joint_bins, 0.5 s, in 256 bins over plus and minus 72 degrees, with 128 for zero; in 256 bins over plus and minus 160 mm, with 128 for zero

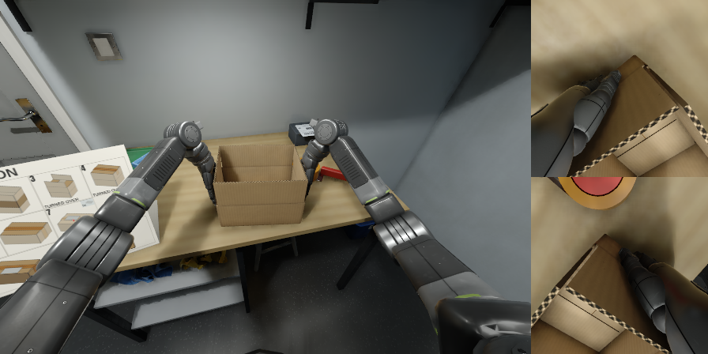R joints 53 31 -24 80 65 -103 124, 569 -205 109, 17 86 -48, -5 -48 -88, 29, tips 55 104 74, 27 144 97, 4 153 103, -18 144 98, -40 122 86. L joints 73 1 -47 48 67 -91 116, 597 -58 109, -13 -87 -48, -11 -47 88, 30, tips 57 -103 74, 27 -144 97, 5 -153 102, -17 -145 97, -40 -123 85. Torso joints 279. Base. Head -15 38. Camera 103 -23 557, 72 -20 -66, -25 -97 1

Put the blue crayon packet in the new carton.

119 143 137 160 129 134 132 78 128 129 127 128 128 128 128 132 125 128 130 125 127 128 127 120 149 130 176 126 132 141 76 129 127 126 128 129 129 128 128 128 128 128 128 128 128 128 127 128 128 128 128 128
